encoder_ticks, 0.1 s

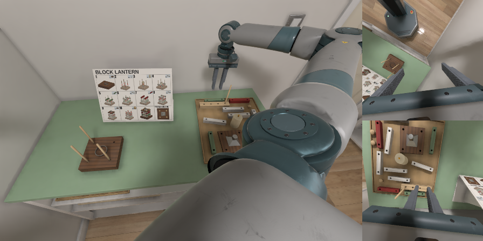R joints 70 93 -76 100 92 -84 52, 418 -650 990, -1 4 -100, 71 70 2, 28. L joints 101 47 -71 102 -76 115 -121, 562 289 1241, 0 0 -100, 0 100 0, 128. Torso joints 766. Base. Head -46 50. Camera 108 -57 1486, 44 -46 -77, -72 -70 0
2842,3106,1185,3186,3098,1089,2642,28,3197,2585,1246,3207,1184,3356,673,128,766,0,0,2048,1525,2621

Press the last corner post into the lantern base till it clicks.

2829,3126,1186,3073,3112,1096,2510,28,3197,2585,1246,3207,1184,3356,672,128,766,0,0,2048,1526,2621
